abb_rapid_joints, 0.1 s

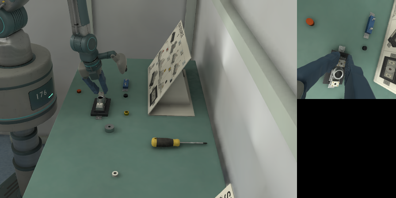R joints -8 33 142 102 18 -28, 383 122 886, 10 31 -94, 89 39 23, 20. Torso joints 246. Camera 1051 -894 1601, -35 77 -53, 90 43 3
MoveAbsJ [-7.8,33.0,141.8,101.6,17.5,-28.3], vmax, fine, tool0;
g_MoveTo 19.7;
Set_torso [246.0];

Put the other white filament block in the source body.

MoveAbsJ [-7.1,34.0,140.4,94.1,18.6,-21.0], vmax, fine, tool0;
g_MoveTo 11.6;
